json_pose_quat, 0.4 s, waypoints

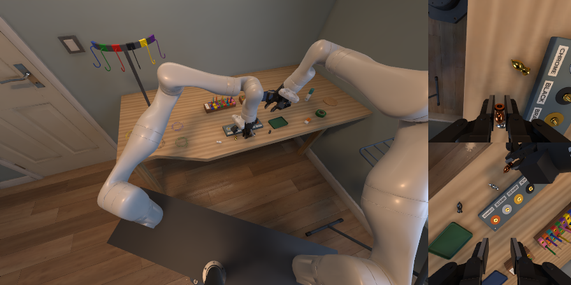R 697 -89 190, 13 31 -94, 6 94 32, 30. L 587 5 52, 7 -6 -100, 71 70 1, 13. Camera 14 21 717, 57 17 -81, 29 -96 0
{"right": {"position": [0.697, -0.089, 0.190], "rotation": [0.057, 0.042, 0.984, 0.162], "gripper": 0.030}, "left": {"position": [0.587, 0.005, 0.052], "rotation": [0.045, 0.387, 0.921, -0.014], "gripper": 0.013}}

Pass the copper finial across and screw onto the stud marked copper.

{"right": {"position": [0.699, -0.072, 0.185]}, "left": {"position": [0.623, -0.004, 0.093], "rotation": [0.246, 0.354, 0.899, -0.079], "gripper": 0.000}}
